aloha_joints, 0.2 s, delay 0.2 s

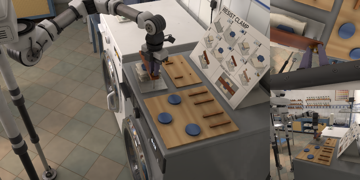R joints -33 104 89 98 77 89 -90, 739 -148 104, 1 0 -100, 43 -90 0, 17. Torso joints 606. Base. Camera 352 -1051 848, 24 72 -65, 94 -33 -2
[-0.581, 1.812, 1.551, 1.706, 1.336, 1.554, -1.567, 0.15, 0.606, 0.000, 0.000, 0.000]

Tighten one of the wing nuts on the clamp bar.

[-0.580, 1.812, 1.551, 1.708, 1.336, 1.554, -1.560, 0.34, 0.606, 0.000, 0.000, 0.000]
